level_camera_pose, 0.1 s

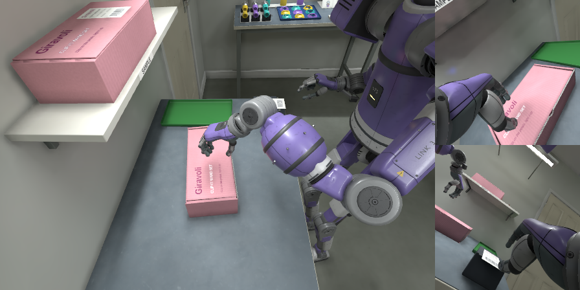R 336 621 871, -79 61 6, -61 -79 5, 19, tips 15 23 125, 15 71 125, 6 43 75, -10 40 66. L -28 546 492, -5 100 2, 93 5 -36, 42, tips 15 -18 124, 21 -75 125, 4 -75 125, -12 -76 122. Base. Camera 1552, -5 73 68, 100 6 0
R584655468421561506439421505019t500500500i500500500m500500500r500500500 L493637373495600502593505464042t500500500i500500500m500500500r500500500 B500500500

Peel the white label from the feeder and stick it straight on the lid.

R581660468418557506443418505014t500505499i500496499m500500499r500500499 L493636373495600502593505464042m500499500
